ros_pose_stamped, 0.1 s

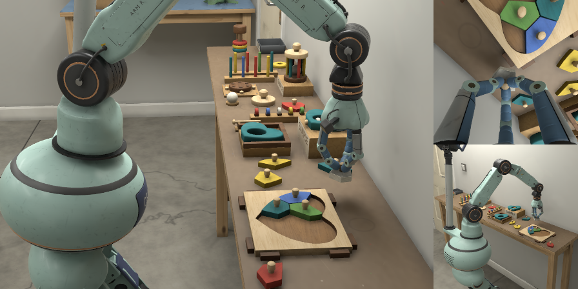R 490 -161 79, 1 0 -100, -38 93 0, 7, tips 0 -12 145, 9 6 144, -10 7 145. Base. Camera 163 -1259 613, 6 92 -40, 100 -7 -1
pose: {position: {x: 0.4900, y: -0.1606, z: 0.0793}, orientation: {x: -0.193, y: 0.981, z: -0.001, w: 0.005}}
gripper: {position: 0.0070}
thumb: {thumb_x: 0.0000, thumb_y: -0.0117, thumb_z: 0.1446}
index: {index_x: 0.0088, index_y: 0.0055, index_z: 0.1444}
middle: {middle_x: -0.0105, middle_y: 0.0065, middle_z: 0.1447}
base: {forward: 0.0000, left: 0.0000, turn_left: 0.000}

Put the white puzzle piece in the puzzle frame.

pose: {position: {x: 0.4623, y: -0.1857, z: 0.0853}, orientation: {x: -0.002, y: 1.000, z: 0.004, w: 0.001}}
gripper: {position: 0.0163}
thumb: {thumb_x: 0.0000, thumb_y: 0.0095, thumb_z: 0.1304}
index: {index_x: -0.0179, index_y: -0.0101, index_z: 0.1222}
middle: {middle_x: 0.0168, middle_y: -0.0097, middle_z: 0.1221}
